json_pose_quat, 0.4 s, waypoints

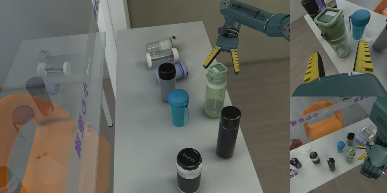R 162 -28 926, 37 73 -58, 90 -44 0, 92. Camera 423 845 1705, 3 -70 -71, -99 5 -9
{"arm": {"position": [0.162, -0.028, 0.926], "rotation": [0.241, -0.754, -0.469, -0.392], "gripper": 0.092}}

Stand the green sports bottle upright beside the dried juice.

{"arm": {"position": [0.145, -0.062, 0.952], "rotation": [0.244, -0.752, -0.471, -0.391], "gripper": 0.091}}
